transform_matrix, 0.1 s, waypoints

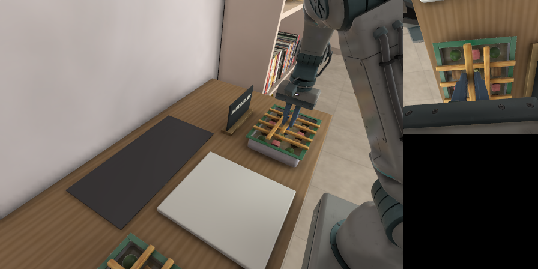R 322 -286 126, 0 0 -100, 100 -8 0, 12. Base. Camera 278 387 537, 37 -70 -62, -87 -49 4
matrix: 0.081 0.997 0.001 0.322 0.997 -0.081 0.000 -0.286 0.001 0.001 -1.000 0.126; gripper: 0.012
base: 0.000 0.000 0.000

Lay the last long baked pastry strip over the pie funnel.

matrix: 0.089 0.996 -0.002 0.306 0.996 -0.089 -0.005 -0.300 -0.005 -0.002 -1.000 0.097; gripper: 0.010
